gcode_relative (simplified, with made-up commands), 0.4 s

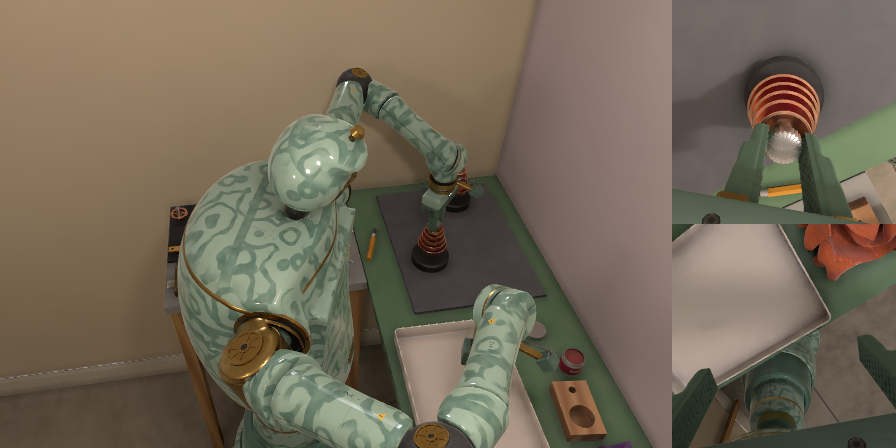R 395 -116 263, 0 0 -100, 0 -100 0, 110. L 295 409 146, 0 0 -100, -39 -92 0, 25. Base. Camera 247 -686 1168, -14 71 -69, 98 19 0

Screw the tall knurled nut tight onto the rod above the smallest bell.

T2 G91 G1 X0.8 Y0.2 Z0.1 A0.1 B-0.2 C-23.9 S19.1
